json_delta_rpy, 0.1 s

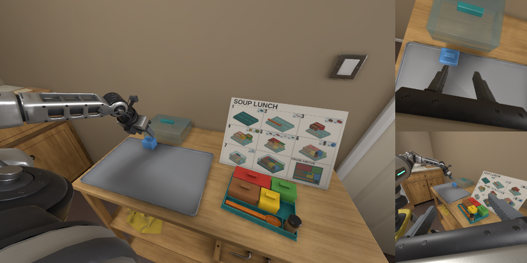R 302 -267 1147, 26 95 -15, 95 -23 21, 110. L 400 559 933, 49 17 -86, 33 -94 0, 52. Base. Head 37 34. Camera 110 53 1303, 66 50 -56, 60 -80 0

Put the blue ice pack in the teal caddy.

{"left": {"position": {"x": 2.0, "y": 11.1, "z": -4.8}, "rotation": {"roll": 0.0, "pitch": 0.0, "yaw": 0.3}}}
